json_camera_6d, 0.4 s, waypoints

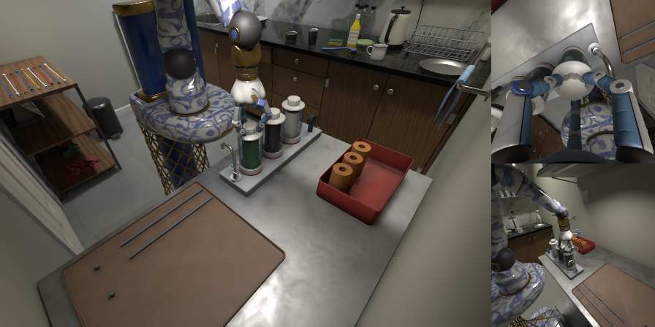R 11 -107 696, 5 75 67, -98 -10 17, 38, tips 0 -28 147, 25 11 146, -20 17 146. Base. Camera 582, -4 -74 -67
{"arm": {"position": [0.011, -0.107, 0.696], "rotation": [-0.193, 0.660, -0.726, -0.980, -0.095, 0.174], "gripper": 0.038, "thumb": [0.000, -0.028, 0.147], "index": [0.025, 0.011, 0.146], "middle": [-0.020, 0.017, 0.146]}, "base": [0.000, 0.000, 0.000]}

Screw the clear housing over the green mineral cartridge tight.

{"arm": {"position": [0.010, -0.124, 0.680], "rotation": [-0.164, 0.662, -0.731, -0.985, -0.076, 0.153], "gripper": 0.070, "thumb": [0.000, -0.046, 0.147], "index": [0.040, 0.022, 0.146], "middle": [-0.040, 0.024, 0.146]}, "base": [0.000, 0.000, 0.000]}
